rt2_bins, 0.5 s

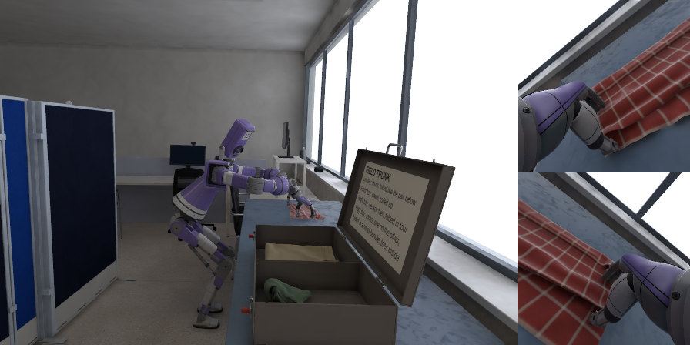R 627 -198 15, 1 0 -100, 100 1 1, 71, tips 15 3 124, 21 90 125, 4 90 125, -13 90 122. L 598 137 15, 0 0 -100, -100 -6 0, 72, tips 15 -4 125, 21 -90 126, 4 -90 126, -13 -91 122. Base. Camera 307 -2293 543, 1 99 -12, 100 -1 3

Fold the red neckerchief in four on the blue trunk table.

0 129 128 124 126 128 130 66 128 128 128 128 128 128 128 128 128 128 128 128 128 128 125 128 128 128 63 128 128 128 128 128 128 128 128 128 128 128 128 128 128 128
